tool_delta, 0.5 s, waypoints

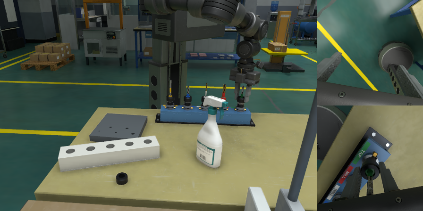R 354 387 985, 1 100 0, 70 -1 -71, 34. L 764 62 1374, 0 100 0, -79 0 -61, 110. Base. Camera 503, 0 39 92, 100 0 0

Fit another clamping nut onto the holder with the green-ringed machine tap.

R500499500501500628490 L499500499500500500500 B500500500
